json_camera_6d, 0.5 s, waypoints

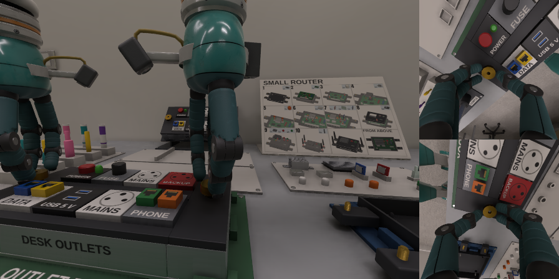R 3 37 187, 0 98 19, -19 -19 96, 23, tips 0 -20 145, 12 19 146, -12 20 147. L -230 34 223, -1 98 20, 44 18 -88, 24, tips 0 21 145, 12 -20 146, -12 -20 146. Base. Camera 134, 0 -99 -16
{"right": {"position": [0.003, 0.037, 0.187], "rotation": [-0.981, 0.033, -0.191, -0.194, -0.187, 0.963], "gripper": 0.023, "thumb": [0.000, -0.020, 0.145], "index": [0.012, 0.019, 0.146], "middle": [-0.012, 0.020, 0.147]}, "left": {"position": [-0.230, 0.034, 0.223], "rotation": [0.899, -0.078, 0.430, 0.437, 0.183, -0.881], "gripper": 0.024, "thumb": [0.000, 0.021, 0.145], "index": [0.012, -0.020, 0.146], "middle": [-0.012, -0.020, 0.146]}, "base": [0.000, 0.000, 0.000]}

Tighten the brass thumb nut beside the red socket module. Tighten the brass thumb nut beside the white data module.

{"right": {"position": [0.004, 0.038, 0.188], "rotation": [-0.189, 0.145, -0.971, -0.981, -0.067, 0.181], "gripper": 0.026, "thumb": [0.000, -0.022, 0.146], "index": [0.012, 0.021, 0.146], "middle": [-0.012, 0.021, 0.147]}, "left": {"position": [-0.229, 0.034, 0.224], "rotation": [-0.073, -0.162, 0.984, 0.997, 0.027, 0.078], "gripper": 0.026, "thumb": [0.000, 0.023, 0.145], "index": [0.012, -0.020, 0.146], "middle": [-0.012, -0.021, 0.146]}, "base": [0.000, 0.000, 0.000]}
